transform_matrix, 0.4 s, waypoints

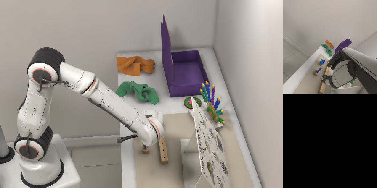R 493 -56 185, 17 18 -97, 34 91 23, 39, tips 30 41 177, 30 102 178, 6 102 178, -17 103 172, -39 106 155. Base. Camera -25 -1166 1440, 32 70 -64, 90 -44 -3
matrix: -0.925 0.341 0.166 0.493 0.369 0.912 0.182 -0.056 -0.089 0.229 -0.969 0.185; gripper: 0.039; thumb: 0.030 0.041 0.177; index: 0.030 0.102 0.178; middle: 0.006 0.102 0.178; ring: -0.017 0.103 0.172; little: -0.039 0.106 0.155
base: 0.000 0.000 0.000

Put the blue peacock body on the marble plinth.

matrix: -0.925 0.341 0.167 0.552 0.369 0.912 0.180 0.087 -0.091 0.229 -0.969 0.123
